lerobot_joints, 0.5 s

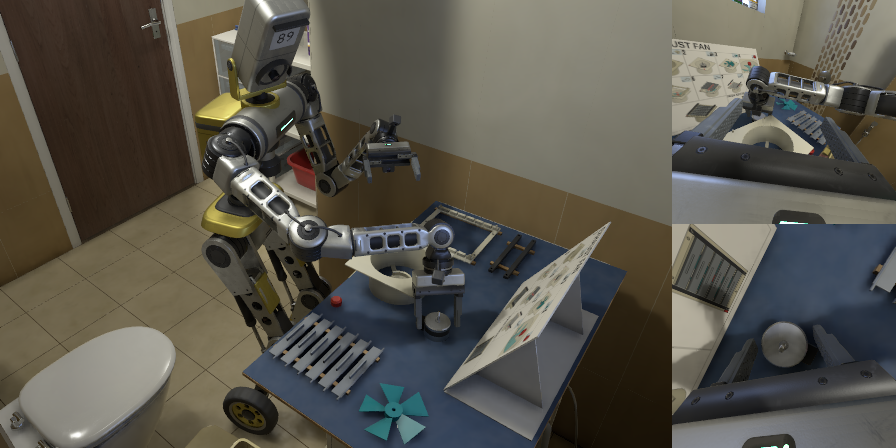R joints 67 24 -64 56 -140 93 92, 610 -289 883, 16 -37 -91, -91 -41 1, 78. L joints 19 -5 -16 125 52 -72 152, 426 -53 1106, 41 -91 -10, -91 -41 -1, 110. Torso joints 422. Base. Camera 722 -1214 1810, -30 76 -58, 94 35 -1
{"right_j1.pos": 67.2, "right_j2.pos": 23.8, "right_j3.pos": -63.6, "right_j4.pos": 56.1, "right_j5.pos": -140.5, "right_j6.pos": 92.7, "right_j7.pos": 91.7, "right_grip.pos": 71, "left_j1.pos": 19.5, "left_j2.pos": -5.4, "left_j3.pos": -15.8, "left_j4.pos": 124.5, "left_j5.pos": 52.1, "left_j6.pos": -72.5, "left_j7.pos": 152.2, "left_grip.pos": 100, "t1.pos": 421.8, "forward.pos": 0.0, "left.pos": 0.0, "turn_left.pos": 0.0}

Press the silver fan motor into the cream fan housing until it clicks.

{"right_j1.pos": 67.0, "right_j2.pos": 23.7, "right_j3.pos": -63.7, "right_j4.pos": 56.0, "right_j5.pos": -140.7, "right_j6.pos": 92.5, "right_j7.pos": 92.0, "right_grip.pos": 27, "left_j1.pos": 19.4, "left_j2.pos": -5.4, "left_j3.pos": -15.8, "left_j4.pos": 124.5, "left_j5.pos": 52.1, "left_j6.pos": -72.5, "left_j7.pos": 152.2, "left_grip.pos": 100, "t1.pos": 421.8, "forward.pos": 0.0, "left.pos": 0.0, "turn_left.pos": 0.0}
